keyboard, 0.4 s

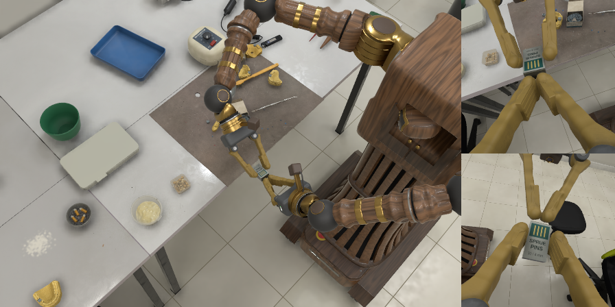R 84 1099 543, 51 50 -70, -81 0 -59, 25. L 113 1103 505, -50 57 65, 79 0 61, 0. Camera 1272, 1 88 47, 100 -1 0

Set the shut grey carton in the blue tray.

R> a38 r1 w48 i2 e14 l1 x3 L> d31 r15 s40 z31
